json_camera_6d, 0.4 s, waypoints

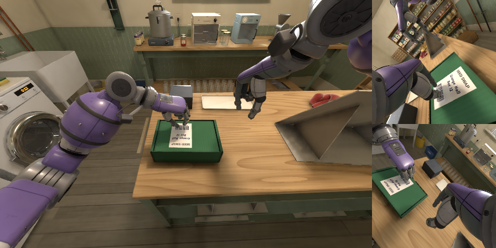R 163 -40 342, 7 82 56, -30 -52 80, 21, tips 15 22 125, 15 72 126, 7 44 74, -10 40 66. L -17 -2 450, 23 54 81, -97 22 12, 5, tips 17 -30 126, 16 -57 126, 6 -44 75, -10 -40 66. Base. Head 0 46. Camera 1298, 0 -70 -72
{"right": {"position": [0.163, -0.040, 0.342], "rotation": [-0.952, 0.223, -0.212, -0.300, -0.522, 0.798], "gripper": 0.021, "thumb": [0.015, 0.022, 0.125], "index": [0.015, 0.072, 0.126], "middle": [0.007, 0.044, 0.074], "ring": [-0.010, 0.040, 0.066]}, "left": {"position": [-0.017, -0.002, 0.450], "rotation": [0.113, 0.811, -0.574, -0.967, 0.221, 0.123], "gripper": 0.005, "thumb": [0.017, -0.030, 0.126], "index": [0.016, -0.057, 0.126], "middle": [0.006, -0.044, 0.075], "ring": [-0.010, -0.040, 0.066]}, "base": [0.000, 0.000, 0.000], "head": [0.001, 0.799]}

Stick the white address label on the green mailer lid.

{"right": {"position": [0.163, -0.039, 0.342], "rotation": [-0.952, 0.222, -0.213, -0.300, -0.522, 0.799], "gripper": 0.021, "thumb": [0.015, 0.022, 0.125], "index": [0.015, 0.073, 0.125], "middle": [0.006, 0.043, 0.073], "ring": [-0.010, 0.041, 0.065]}, "left": {"position": [-0.017, 0.005, 0.467], "rotation": [0.113, 0.801, -0.588, -0.967, 0.224, 0.119], "gripper": 0.000, "thumb": [0.015, -0.036, 0.125], "index": [0.016, -0.058, 0.126], "middle": [0.006, -0.044, 0.075], "ring": [-0.010, -0.040, 0.067]}, "base": [0.000, 0.000, 0.000], "head": [-0.001, 0.799]}
